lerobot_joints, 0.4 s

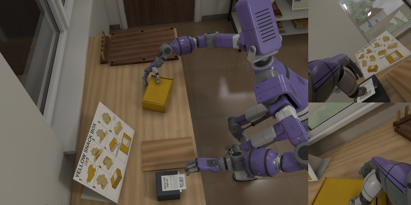R joints 83 43 -49 70 89 -48 45, 664 -182 70, -1 83 -56, 92 -20 -32, 70, tips 15 4 124, 21 89 125, 4 89 125, -12 90 121. L joints 84 108 -88 127 -45 -31 134, 461 429 141, 63 4 -78, -77 -4 -63, 27, tips 15 -26 125, 21 -67 125, 4 -68 125, -12 -69 122. Torso joints 345. Base. Camera 536 999 1429, 6 -60 -80, -100 -1 -7
{"right_j1.pos": 82.9, "right_j2.pos": 42.9, "right_j3.pos": -48.5, "right_j4.pos": 70.2, "right_j5.pos": 88.9, "right_j6.pos": -48.3, "right_j7.pos": 45.2, "right_grip.pos": 73, "right_thumb_x.pos": 15.2, "right_thumb_y.pos": 4.5, "right_thumb_z.pos": 124.5, "right_index_x.pos": 20.8, "right_index_y.pos": 88.9, "right_index_z.pos": 125.0, "right_middle_x.pos": 3.8, "right_middle_y.pos": 89.3, "right_middle_z.pos": 125.3, "right_ring_x.pos": -12.5, "right_ring_y.pos": 89.9, "right_ring_z.pos": 121.2, "left_j1.pos": 84.5, "left_j2.pos": 107.6, "left_j3.pos": -87.6, "left_j4.pos": 126.7, "left_j5.pos": -45.4, "left_j6.pos": -30.9, "left_j7.pos": 133.8, "left_grip.pos": 28, "left_thumb_x.pos": 15.2, "left_thumb_y.pos": -25.9, "left_thumb_z.pos": 124.6, "left_index_x.pos": 21.4, "left_index_y.pos": -67.3, "left_index_z.pos": 125.4, "left_middle_x.pos": 3.9, "left_middle_y.pos": -67.9, "left_middle_z.pos": 125.2, "left_ring_x.pos": -12.2, "left_ring_y.pos": -68.6, "left_ring_z.pos": 121.7, "t1.pos": 345.4, "forward.pos": 0.0, "left.pos": 0.0, "turn_left.pos": 0.0}

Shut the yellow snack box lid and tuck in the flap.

{"right_j1.pos": 82.8, "right_j2.pos": 42.8, "right_j3.pos": -48.7, "right_j4.pos": 70.1, "right_j5.pos": 88.5, "right_j6.pos": -47.9, "right_j7.pos": 45.1, "right_grip.pos": 56, "right_thumb_x.pos": 11.5, "right_thumb_y.pos": 12.2, "right_thumb_z.pos": 124.5, "right_index_x.pos": 20.8, "right_index_y.pos": 89.0, "right_index_z.pos": 125.0, "right_middle_x.pos": 3.8, "right_middle_y.pos": 88.9, "right_middle_z.pos": 125.2, "right_ring_x.pos": -12.5, "right_ring_y.pos": 90.0, "right_ring_z.pos": 121.2, "left_j1.pos": 86.9, "left_j2.pos": 109.2, "left_j3.pos": -90.9, "left_j4.pos": 123.9, "left_j5.pos": -51.8, "left_j6.pos": -29.3, "left_j7.pos": 140.5, "left_grip.pos": 28, "left_thumb_x.pos": 15.2, "left_thumb_y.pos": -25.6, "left_thumb_z.pos": 124.6, "left_index_x.pos": 21.4, "left_index_y.pos": -67.3, "left_index_z.pos": 125.4, "left_middle_x.pos": 3.8, "left_middle_y.pos": -68.2, "left_middle_z.pos": 125.1, "left_ring_x.pos": -12.2, "left_ring_y.pos": -68.5, "left_ring_z.pos": 121.7, "t1.pos": 345.1, "forward.pos": 0.0, "left.pos": -0.1, "turn_left.pos": 0.0}
